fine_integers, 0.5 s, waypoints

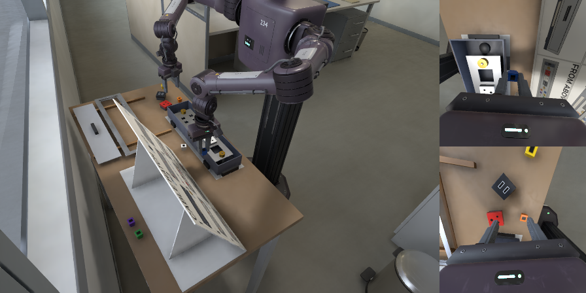R 347 -333 93, 0 -1 -100, -97 -24 0, 62. L 440 134 101, 0 1 -100, 100 -8 0, 21. Base. Camera 840 774 830, -43 -58 -69, -83 55 6
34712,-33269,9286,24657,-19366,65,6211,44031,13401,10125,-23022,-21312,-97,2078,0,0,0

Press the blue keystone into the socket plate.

34770,-33325,9256,24663,-19369,58,6211,39239,-4198,10145,-22306,-22124,-27,0,12,-3,0
